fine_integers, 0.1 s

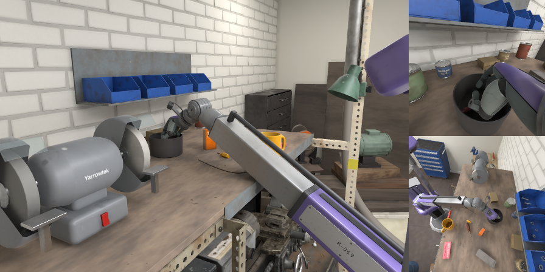R 792 500 1456, 20 59 -78, 98 -10 17, 0, tips 18 35 104, 19 59 104, 7 34 79, -8 30 70, -17 31 63. Camera -402 623 1725, 95 -23 -22, -24 -97 -2
79222,49973,145569,-19572,-18740,-8327,0,1813,3480,10429,1892,5855,10414,712,3401,7853,-789,2953,7044,-1746,3097,6251

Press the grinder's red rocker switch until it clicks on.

79227,49966,145566,-19572,-18739,-8326,517,1795,2903,10425,1810,6467,10479,612,3501,8153,-889,3153,7444,-1737,3203,6817
